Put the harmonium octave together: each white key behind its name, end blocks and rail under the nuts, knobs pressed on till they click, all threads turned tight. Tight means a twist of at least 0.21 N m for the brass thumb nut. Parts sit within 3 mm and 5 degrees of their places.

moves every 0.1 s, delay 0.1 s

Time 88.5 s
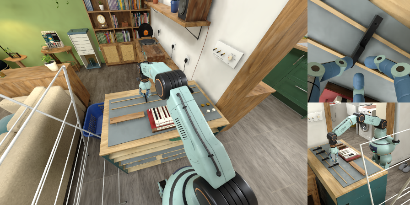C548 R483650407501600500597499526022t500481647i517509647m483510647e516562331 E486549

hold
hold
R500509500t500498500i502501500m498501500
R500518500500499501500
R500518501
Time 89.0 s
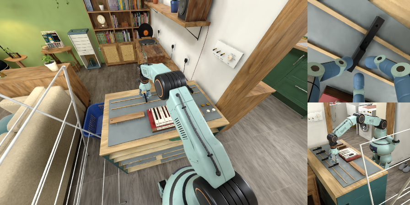C548 R483653408501600501597499526023t500481647i517510647m483510647e516563332 E486549

R500513501
R500507500
hold
hold
Rt500506500i495497500m505497500
hold
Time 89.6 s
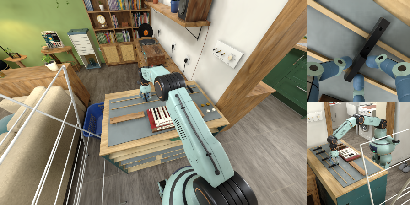C548 R483659408500600500596500527026t500479647i518510647m482511647e516566333 E486549

Rt500506500i494497500m505497500
Rt500501499i494497499m505497499
Rt500500499i499499499m506496499
hold
Rm502498499
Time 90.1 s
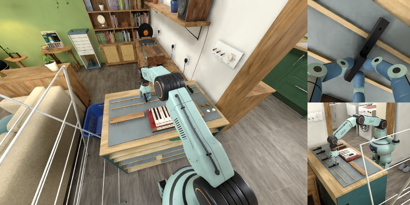C548 R483659408500600500596500527015t500483647i512508647m488508647e516566333 E486549

Rt500505498i494496498m503497498
Rt500507497i492495497m504497497
Ri494496497
Ri497497499m503496498
Rt500505498i497496498m503497498
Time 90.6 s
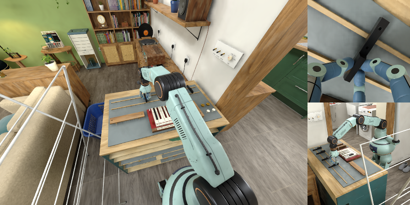C548 R483659408500600500596500527011t500483647i509507646m491507646e516566333 E486549

hold
R500497500
R500485500
R501471499
R505460492
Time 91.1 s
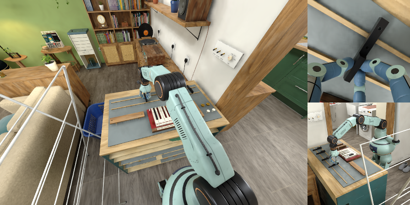C548 R483656408500600500596500527010t500483647i508507646m491507645e516564332 E486549

R510458483
R518471470
R526486459500500500500
R529495455
R529499454500500500500
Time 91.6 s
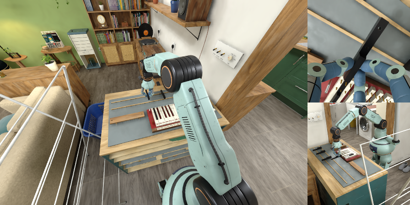C548 R491640395500600501596500527010t500483647i508507646m491507645e522542321 E486549

R529501454
R529500454500499500500
R529502454
R527505457499500500500
R518515471
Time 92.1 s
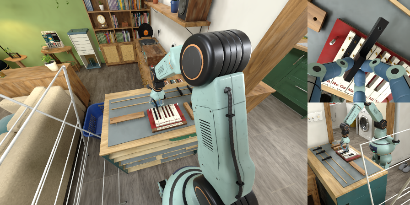C548 R507640370499600503596500528010t500483647i508507646m491507645e531523304 E486549

R509523487
R503517496
R500506499
hold
hold
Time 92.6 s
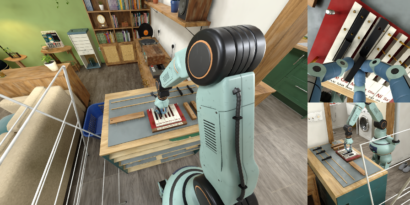C548 R512647362499600502596500528010t500483647i508507646m491507645e533522303 E486549

R500501500501501502500
R500503500503503503500
R501506499504502502500
R500508499503500501500
R500509500
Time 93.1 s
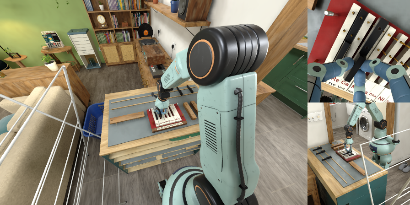C548 R512648362496600505597502525010t500483647i508507646m491507645e533522303 E486549

R500509500
R500509500
R500508500
R500505500
hold
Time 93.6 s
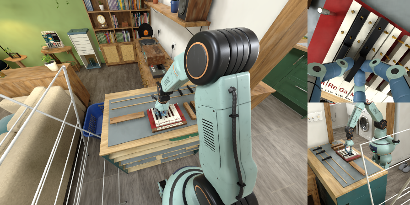C548 R512653362496600506597502526010t500483647i508507646m491507645e533523305 E486549

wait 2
Rt500504498i500498499m500498499
Rt500500499i505501500m496501500
Rt500498500i508503501m493502501
Ri508503501m492503501
Rt500499500i506502501m493502501
